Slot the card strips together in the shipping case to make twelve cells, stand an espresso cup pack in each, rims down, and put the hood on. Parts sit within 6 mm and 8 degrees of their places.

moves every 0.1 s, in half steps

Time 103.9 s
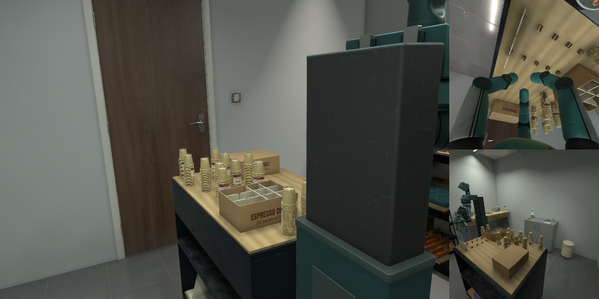C513 R620582557482595524407491465027t500478652i519511652m481511652e612568487

R525502472536500517500
R525502472535500515500
R525502472535500515500
R524502474537500514500
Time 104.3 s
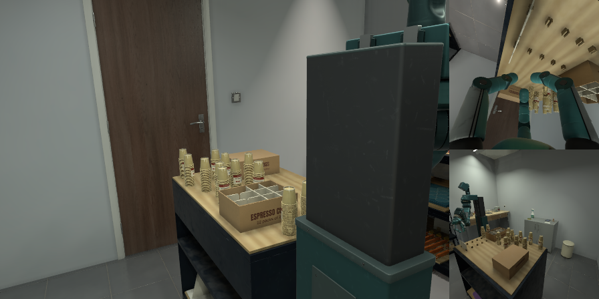C513 R625582552472583548408491462027t500478652i519511652m481511652e619583476

R524502474537502514500
R524502474537502514500
R523504472537500514500
R523504472537500514500
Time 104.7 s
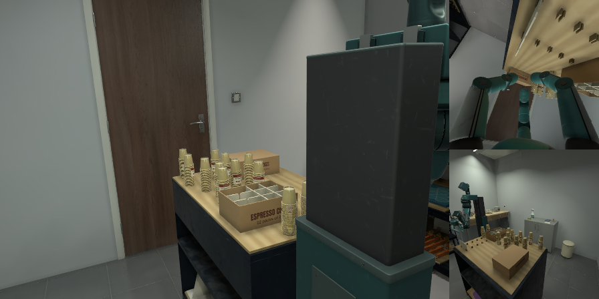C513 R629582547465565568408492461027t500478652i519511652m481511652e623596462

R524504474537500514500
R524504474537500514500
R524504474538500512500
R524504474538502512500
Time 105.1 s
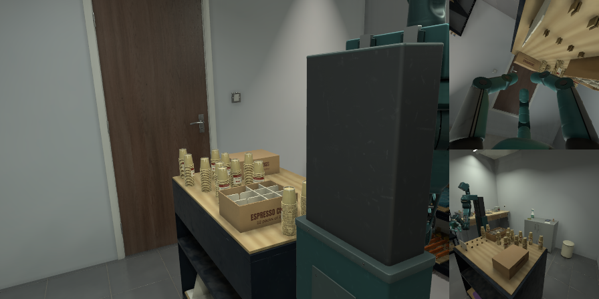C513 R634582542460541582409494459027t500478652i519511652m481511652e624606446

R524504474538502512500
R522506475538500512500
R519510479537500510500
R516516482534502509500
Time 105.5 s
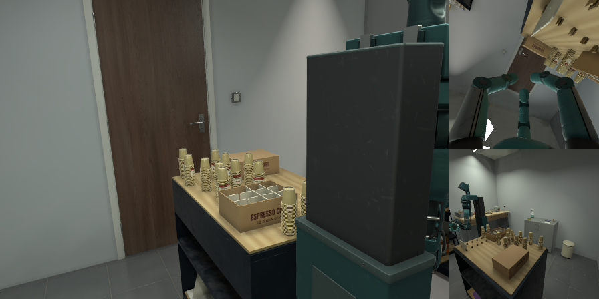C513 R638582537458515590409498458027t500478652i519511652m481511652e620611431

R514534487523502507500
R509560491511500504500
R505584496
R502602499
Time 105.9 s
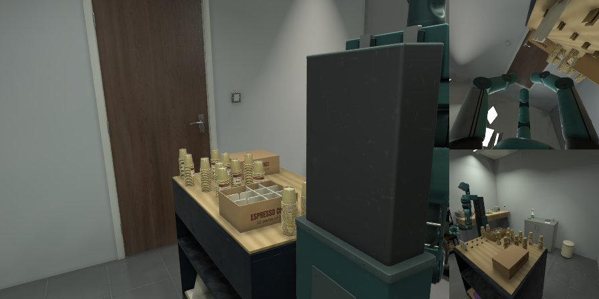C513 R640593535458503591409500458027t500478652i519511652m481511652e616614422

R500602500
R500592500
R497566503500502500500
R494538511
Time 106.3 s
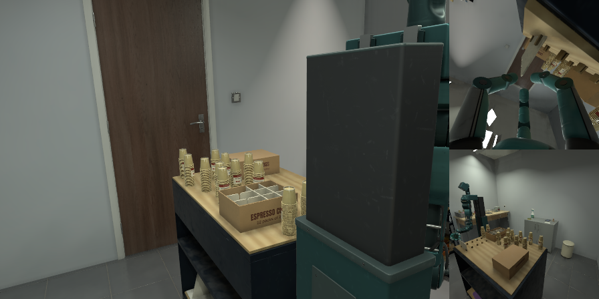C513 R640611536459503591409500459027t500478652i519511652m481511652e614614419

R494516511
hold
hold
R500500500
hold
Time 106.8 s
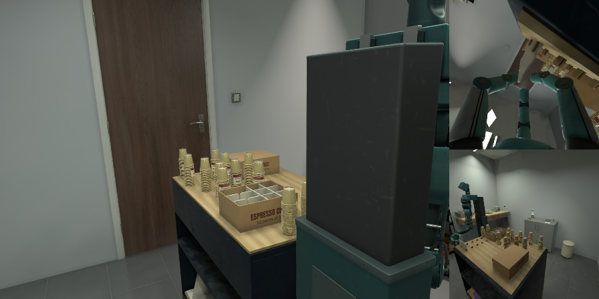C513 R639614537459503591409500459027t500478652i519511652m481511652e615614420

hold
R495500513500498500500
R490500526t500502500i498499500m502499500
R487500534t500504500i496498500m504498500
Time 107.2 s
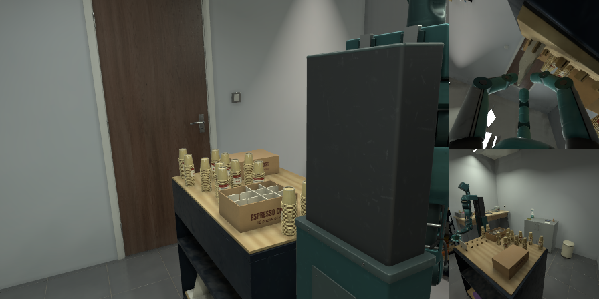C513 R638614540458503591409500458027t500479652i519511652m481511652e615614422

R486502532
R488502527t500501500i497498499m503498499
R489500520t500508496i489494494m512493494
R494498511t500502500i497498499m503498499
